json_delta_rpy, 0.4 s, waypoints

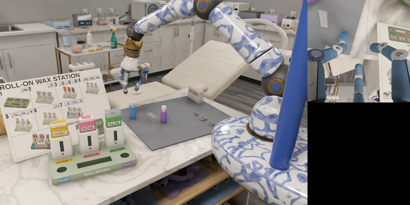R 637 194 193, 14 7 -99, 35 93 11, 53, tips 0 -34 147, 30 17 147, -30 17 147. Base. Camera -358 797 622, 74 -55 -39, -59 -80 1

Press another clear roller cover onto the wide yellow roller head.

{"arm": {"position": {"x": 108.5, "y": -108.4, "z": -55.0}, "rotation": {"roll": 2.9, "pitch": -6.6, "yaw": -5.2}, "thumb": {"thumb_x": 0.0, "thumb_y": 0.3, "thumb_z": 0.0}, "index": {"index_x": 0.1, "index_y": -0.4, "index_z": -0.1}, "middle": {"middle_x": 0.2, "middle_y": -0.2, "middle_z": -0.1}}}
